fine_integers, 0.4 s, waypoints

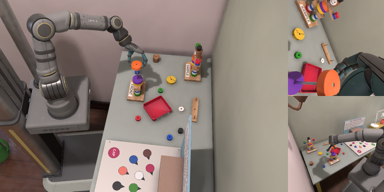R 426 135 985, -8 -41 -91, 98 -20 0, 47, tips 12 10 105, 18 70 105, 4 69 105. Base. Camera 399 -717 1961, 4 56 -83, 100 -8 -1
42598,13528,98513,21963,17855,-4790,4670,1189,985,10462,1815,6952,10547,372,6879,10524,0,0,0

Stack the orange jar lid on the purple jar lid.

42680,13463,95808,22021,17894,-4705,3201,1193,1712,10430,1784,6575,10532,394,6597,10470,-4,9,0
